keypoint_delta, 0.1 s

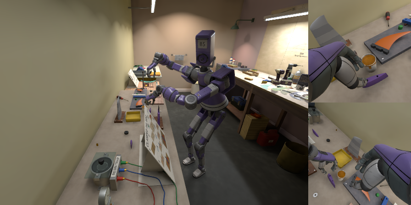R -20 351 1386, 10 98 -17, -89 1 -45, 29, tips 15 25 125, 24 69 126, 7 69 125, -10 41 66. L -34 585 1236, 3 96 28, 100 -1 -10, 28, tips 15 -25 124, 24 -68 125, 6 -68 125, -10 -40 66. Base. Camera 698, 0 42 91, 100 -1 0

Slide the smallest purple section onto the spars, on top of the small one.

R500500500504500502496500498t500500500m500500500r500500500 L493529496499500502499499503t500500500i500500500m500500500r500500500
